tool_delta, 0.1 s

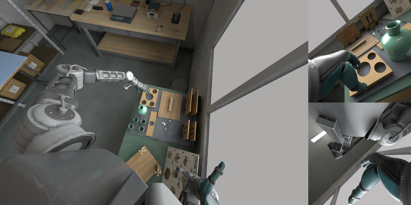R 181 307 -103, 33 -72 62, -31 -70 -65, 96, tips 15 -12 123, 21 106 124, 4 106 125, -13 107 122. L -102 846 425, 1 100 0, -98 1 21, 55, tips 15 -12 124, 24 -82 125, 6 -82 125, -10 -40 66. Base. Head 45 69. Camera 943, 0 93 36, 100 0 0

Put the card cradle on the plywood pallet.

R500500500t500500500i500500500m500500500r500500500 L501499526500499500499t500500500i500500500r500500500 B500500500 E500500
